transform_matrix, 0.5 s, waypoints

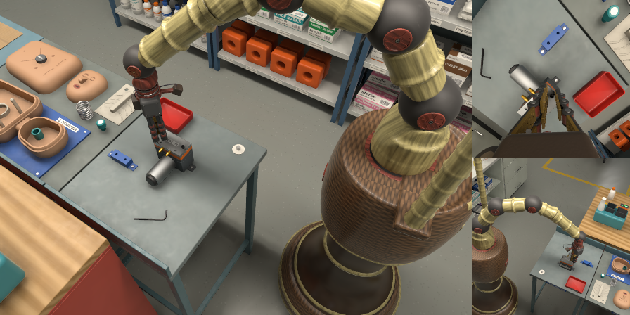R 712 125 114, 0 0 -100, 62 -79 0, 16. Base. Camera 198 716 1017, 23 -54 -81, -92 -39 -1
matrix: 0.788 0.616 0.002 0.712 0.616 -0.788 0.003 0.125 0.003 -0.001 -1.000 0.114; gripper: 0.016
base: 0.000 0.000 0.000

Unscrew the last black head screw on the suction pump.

matrix: 0.878 -0.479 0.000 0.713 -0.479 -0.878 -0.002 0.119 0.001 0.002 -1.000 0.115
